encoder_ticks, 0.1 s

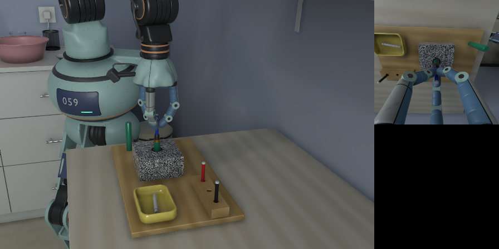R joints -42 34 98 -7 43 -132, 373 351 130, 0 0 -100, -100 1 0, 2, tips 0 -9 146, 7 4 146, -9 5 146. Torso joints 280. Base. Camera 1126 563 446, -91 -17 -38, -19 98 2
1571,2436,3159,1968,2535,541,2,0,-9,146,7,4,146,-9,5,146,280,0,0,2048

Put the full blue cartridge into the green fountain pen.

1570,2431,3158,1968,2542,541,6,0,-12,146,10,5,146,-11,6,146,280,0,0,2048
